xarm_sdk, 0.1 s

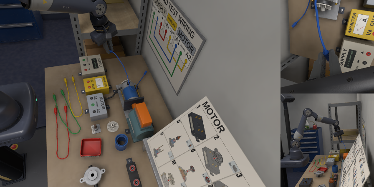R 556 169 208, 22 0 -98, -88 -44 -20, 11. Base. Camera 430 -483 765, 28 53 -80, 94 -31 12
arm.set_servo_cartesian([556.4, 168.7, 208.3, -168.6, -5.4, -64.3])
arm.set_gripper_position(84)
base.move(0.0, 0.0, 0.0)

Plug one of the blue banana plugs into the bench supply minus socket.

arm.set_servo_cartesian([514.0, 179.7, 217.8, -167.1, -15.8, -59.3])
arm.set_gripper_position(0)
base.move(0.1, -0.1, 0.0)
